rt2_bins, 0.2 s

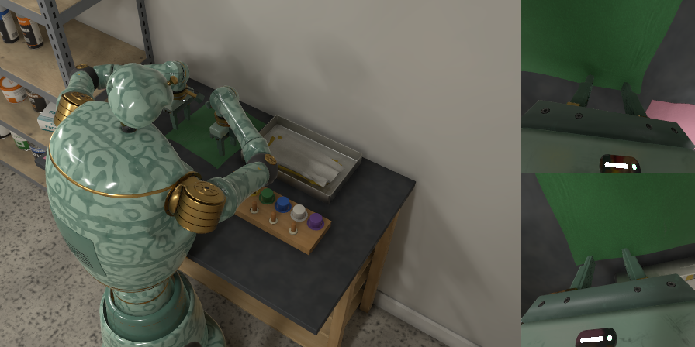R 474 71 33, -1 -1 -100, 100 9 -1, 50. L 458 279 33, -1 -1 -100, -100 -8 1, 50. Base. Camera -454 -910 1413, 49 44 -75, 67 -74 0

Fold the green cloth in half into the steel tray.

0 147 131 128 127 127 125 116 148 128 128 128 129 125 116 128 128 128
